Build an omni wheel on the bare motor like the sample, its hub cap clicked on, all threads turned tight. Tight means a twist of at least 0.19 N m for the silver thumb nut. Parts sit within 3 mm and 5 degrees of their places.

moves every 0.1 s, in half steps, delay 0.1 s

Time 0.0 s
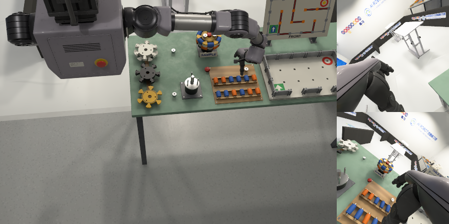C559 R595867545500600500489500599096t515488623i526605624m505606625r484606622l460602603e567750501 L413867637500600500511500401096t515512623i526395624m505394625r484394622l460398603e390806535

hold
R499500501
R494500503503504503500
R486500506506510508500
R478500509509514514500
R469500517513520521500
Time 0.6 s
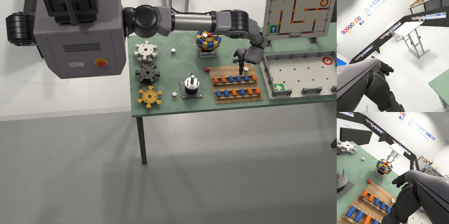C559 R594867545497600502493498600096t515488623i526605624m505606625r484606622l460602603e567751500 L413867637500600500511500401096t515512623i526395624m505394625r484394622l460398603e390806535

R461498523516526527500
R454494530520532534500
R450488538523538539500
R450482543528544543500
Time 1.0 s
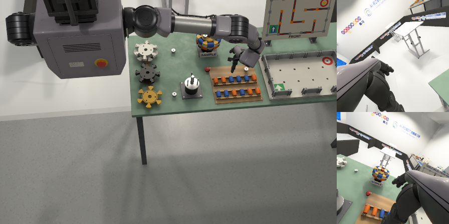C559 R585866551481597515512487598096t515488623i526605624m505606625r484606622l460602603e567754495 L413867637500600500511500401096t515512623i526395624m505394625r484394622l460398603e390806535

R450474549532548550500
R454466553535550556500
R461456557539554560500
R471448558543560567500
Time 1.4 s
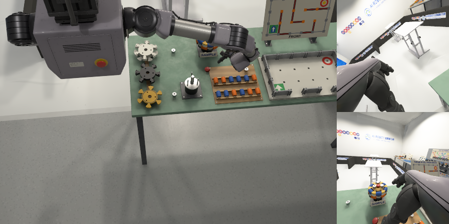C559 R575861562459580544549479584096t515488623i526605624m505606625r484606622l460602603e566759488 L413867637500600500511500401096t515512623i526395624m505394625r484394622l460398603e390805535

R485446553544560570500
R501442548548562574500
R515442539551566577500
R527450524552568581500
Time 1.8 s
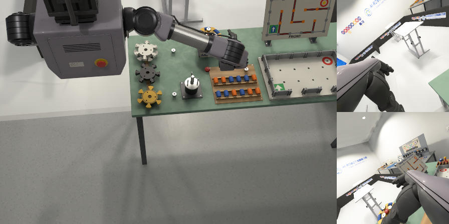C559 R571847575457537582587494549096t515488623i526605624m505606625r484606622l460602603e562769479 L413867637500600500511500401096t515512623i526395624m505394625r484394622l460398603e390805535

R538462509554570585500
R545478494554570588500
R545500480554572588500
R538524467551572588500
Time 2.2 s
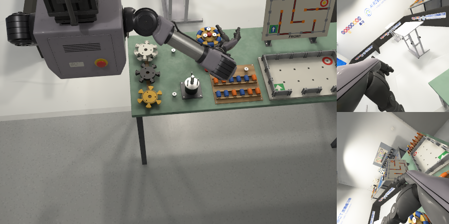C559 R580837578497486599591540508096t515488623i526605624m505606625r484606622l460602603e554783472 L413867637500600500511500401096t515512623i526395624m505394625r484394622l460398603e390806535

R523550459549572590500
R505574455548572591500
R482596455544572593500
R454610461538568593500
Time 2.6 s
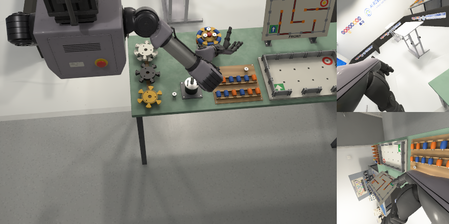C559 R588846569559473576548588494096t515488623i526605624m505606625r484606622l460602603e543798469 L413867637500600500511500401096t515512623i526395624m505394625r484394622l460398603e390806535

R425616469534564591500
R396618478528562591500
R374610492524556590500
R350600505521552590500
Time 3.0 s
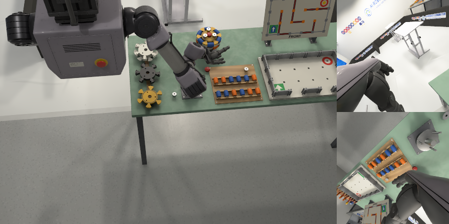C559 R575871561593511536485598511096t515488623i526606624m505606625r484606622l460602603e528811471 L413867637500600500511500401096t515512623i526395624m505394625r484394622l460398603e390806535

R332584515515546587500
R328564522510540582500
R325544531507534579500
R325524537505528575500
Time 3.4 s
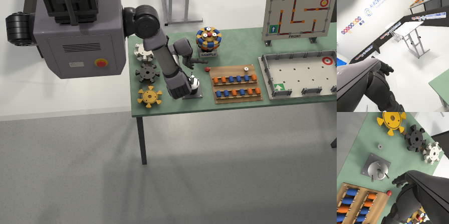C559 R540891562577563510438570535096t515488623i526606624m505606625r484606622l460602603e513820476 L413867637500600500511500401096t515512623i526395624m505394625r484394622l460398603e390806535

R331506537505524569500
R344492535502518564500
R363482532501514557500
R379476530501510548500
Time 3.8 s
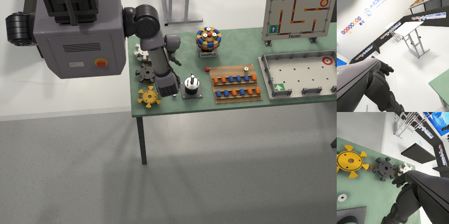C559 R503894569538592502420533550096t515488623i526606624m505606625r484606622l460602603e501824481 L413867637500600500511500401096t515512623i526395624m505394625r484394622l460398603e390805535

R396474524499508541500
R417474520501506534500
R439478514499504527500
R461484509500502517500
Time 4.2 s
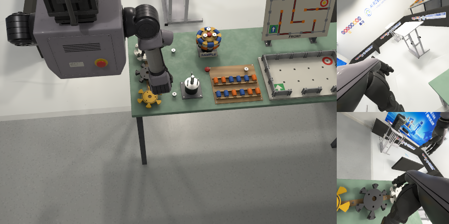C559 R479889575509600500417507555096t515488623i526606624m505606625r484606622l460602603e494826484 L413867637500600500511500401096t515512623i526395624m505394625r484394622l460398603e390806535

R479490505502500510500
hold
R501502499499500501500
hold
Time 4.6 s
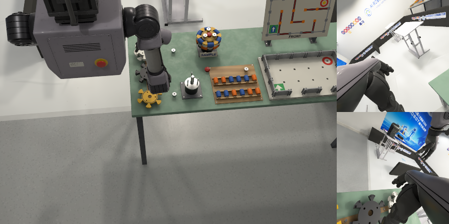C559 R473887576500600501417500556096t515488623i526606624m505606625r484606622l460602603e492827485 L413867637500600500511500401096t515512623i526395624m505394625r484394622l460398603e390806535

hold
R500500500 L470504496507496501500
L440510492513492504500
L419514483517490505500
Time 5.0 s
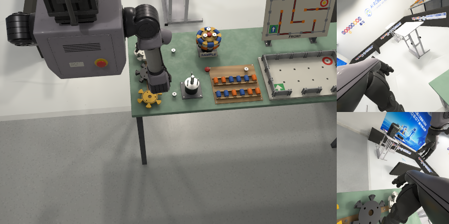C559 R473887576500600500417500556096t515488623i526606624m505606625r484606622l460602603e493827485 L412867637500600502512502401096t515512623i526395624m505394625r484394622l460398603e389807534

L412508479521490507500
L406502470524490510500
L402496463524490512500
L403488453526490514500
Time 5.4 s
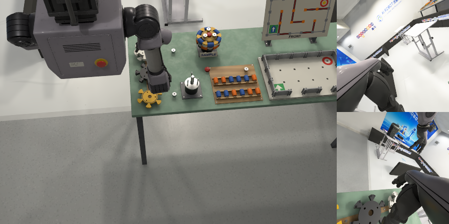C559 R473887576500600500417500556096t515488623i526606624m505606625r484606622l460602603e493827485 L393869633494599516518517403096t515512623i526395624m505394625r484394622l460398603e383816522

L404478446527492515500
L413468438527496518500
L420458433529498519500
L432450429527502521500
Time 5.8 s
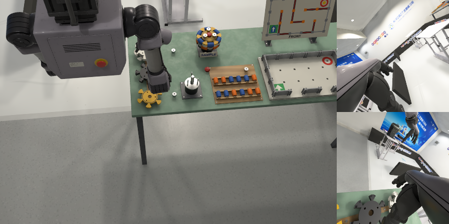C559 R473887576500600500417500556096t515488623i526606624m505606625r484606622l460602603e493827485 L374864623483593533520536409096t515512623i526395624m505394625r484394622l460398603e376825503

L447442429526504519500
L461434426526506519500
L472430425524506518500
L483428428523508517500
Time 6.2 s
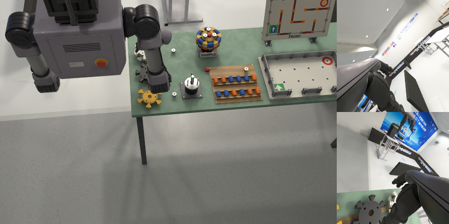C559 R473887576500600500417500556096t515488623i526606624m505606625r484606622l460602603e493827485 L362851609472581551511555418096t515512623i526395624m505394625r484394622l460398603e368828483

L493430435521510515500
L502434441520512514500
L506440448517510511500
L505464469509506506500
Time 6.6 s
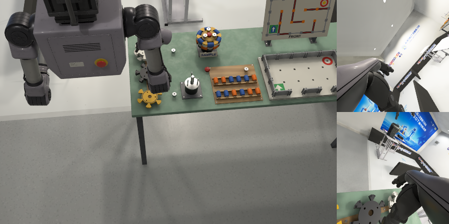C559 R473887576500600500417500556096t515488623i526606624m505606625r484606622l460602603e493827485 L360836595467569565499568427096t515512623i526395624m505394625r484394622l460398603e362826465

hold
L500498500
hold
hold
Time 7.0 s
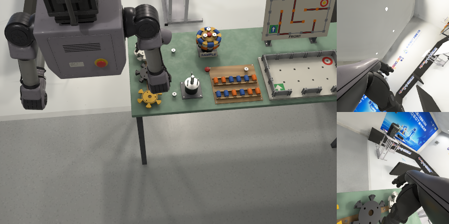C559 R473887576500600500417500556096t515488623i526606624m505606625r484606622l460602603e493827485 L360831592468565568495571430096t515512623i526395624m505394625r484394622l460398603e360825461

Rr500499500
Rr502480501l502492504
Rr504448487l508464505
Rr505437457l512440485
Rr503457447l511446458
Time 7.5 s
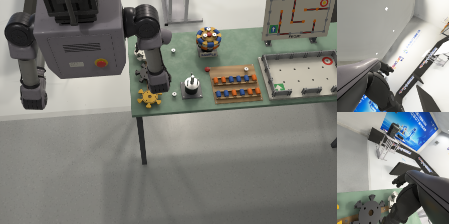C559 R473887576500600500417500556096t515488623i526606624m505606625r487569618l465579610e493827485 L360831592468565568495571430096t515512623i526395624m505394625r484394622l460398603e360825461

Rr501484459l505471454
Rl501494472
Rr500500494l500501490
Rl500501496 L500502500
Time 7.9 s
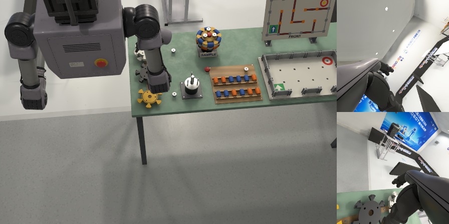C559 R473887576500600500417500556096t515488623i526606624m505606625r489540568l473537563e493827485 L360831592468565568495571430096t515512623i526395624m505394625r484394622l460398603e360825461

R500508500l500501497e500508500 L500508500e501508499
R500520500e500520500 L500520500e501520499
R500534500e500534500 L500534500e501534499
R500546500e499542501 L500546500e501542499
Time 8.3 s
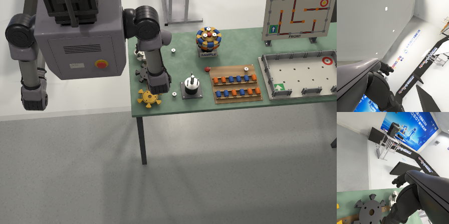C559 R473890576500600500417500556096t515488623i526606624m505606625r489540566l473538560e493828485 L360834592468565568495571430096t515512623i526395624m505394625r484394622l460398603e361826461

R500554500e499544501 L500554500e503544497
R500548500e499544501 L500550500e503542497
R500544500e500542500 L500544500e501542499
R500540500e500542500 L500540500e500542500
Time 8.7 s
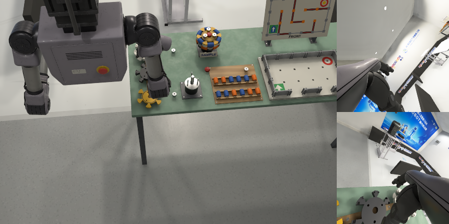C559 R473900576500600500417500556096t515488623i526606624m505606625r489540566l473538560e492837486 L360845592468565568495571430096t515512623i526395624m505394625r484394622l460398603e361835460

R500540500e500542500 L500540500e500542500
R500544500e500544500 L500544500e500544500
R500546500e500544500 L500544500e500544500
R500542500e500542500 L500542500e500542500
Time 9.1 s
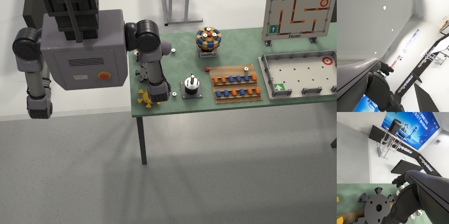C559 R473909576500600500417500556096t515488623i526606624m505606625r489540566l473538560e492846486 L360854592468565568495571430096t515512623i526395624m505394625r484394622l460398603e361844460

R500540500e500542500 L500540500e500542500
R500538500e501544499 L500538500e500544500
R501532499e503544497 L500530500e497544500
R500518500e503530497 L500518500e496530501
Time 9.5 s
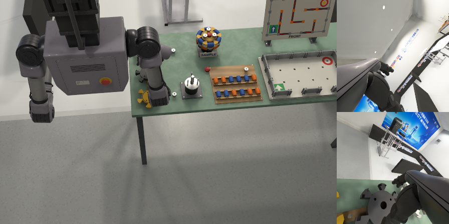C559 R473917576500600500417500556096t515488623i526606624m505606625r489540566l473538560e492855486 L360862592468566568495571430096t515512623i526395624m505394625r484394622l460398603e361853460

hold
hold
hold
hold
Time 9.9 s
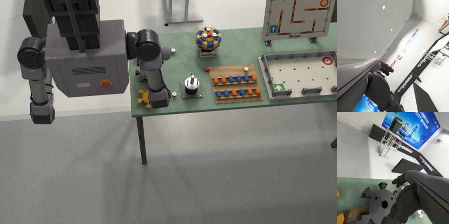C559 R473919576500600500417500556096t515488623i526606624m505606625r489540566l473538560e493859485 L360863592468565568495571430096t515512623i526395624m505394625r484394622l460398603e360857461

hold
R501520499
R503538497
R503544497
R504538499501500499500
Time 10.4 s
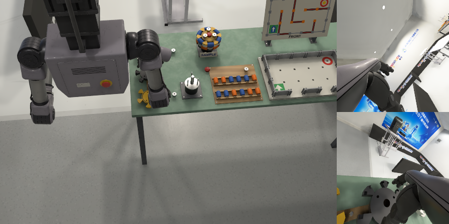C559 R473922576500600500417500556096t515488623i526606624m505606625r489540566l473538560e492859486 L360863592468565568495571430096t515512623i526395624m505394625r484394622l460398603e360857461

R503524500
hold
hold
Rt500502501i500499501m500498500
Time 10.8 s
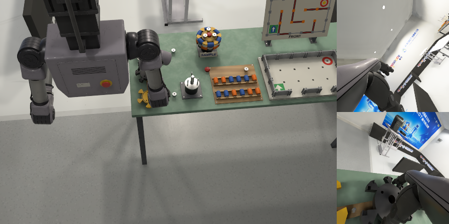C559 R473928576500600500417500556096t515488623i526606624m505606625r489540566l473538560e492859487 L360863592468565568495571430096t515512623i526395624m505394625r484394622l460398603e361857461

Rt500505501i500495501m500495500
Rt500508501i499492501m500492500
Rt500507501i499491500m500490500
Rt500502500i500502499m500495500
Ri501506498m500495500
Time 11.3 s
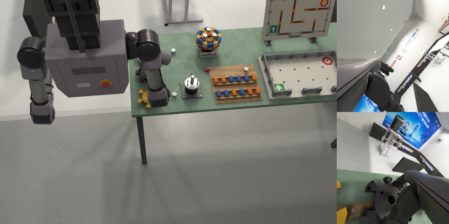C559 R473928576500600500417500556090t515493624i525597627m505598625r489540566l473538560e492859487 L360863592468565568495571430096t515512623i526395624m505394625r484394622l460398603e360857461

R500500500t500511502i500502500r500500499l500500499
Rt500522502i500494502m500492500r500500497l500500497
Rt501531501i499487503m500488500
R500498500t501527501m500485500r500500497
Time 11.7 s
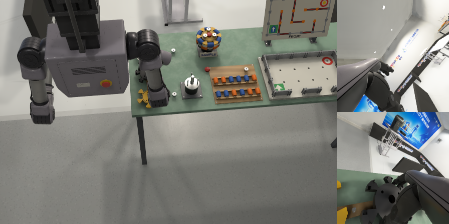C559 R474928575500600500417500556086t515497625i525599626m505597625r489540565l473538558e492859487 L360863592468565568495571430096t515512623i526395624m505394625r484394622l460398603e360857461

R500494500t501526500i499489502m500483499r500500497l500500498
R500476500l500500498
R500456500500502500500r500500497l500500498
R501442501500512500500t502526500r500500497l500500498
